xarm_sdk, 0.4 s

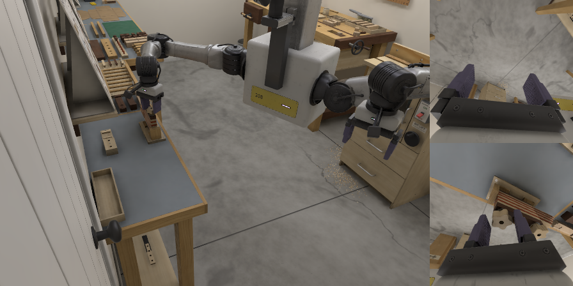R 390 -376 148, 0 1 -100, 19 -98 -1, 46. L 322 410 316, 0 0 -100, 0 -100 0, 94. Base. Camera 1080 531 784, -62 -52 -59, -65 76 2
right.set_servo_cartesian([390.1, -375.7, 148.4, -179.6, 0.0, 10.7])
right.set_gripper_position(419)
left.set_servo_cartesian([322.2, 410.2, 316.1, 180.0, 0.0, 0.1])
left.set_gripper_position(850)
base.move(0.0, 0.0, 0.0)

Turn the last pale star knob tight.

right.set_servo_cartesian([389.7, -374.7, 148.2, -179.6, 0.1, 29.6])
left.set_servo_cartesian([322.3, 410.2, 316.2, 180.0, 0.0, 0.1])
base.move(0.1, 0.0, 0.0)
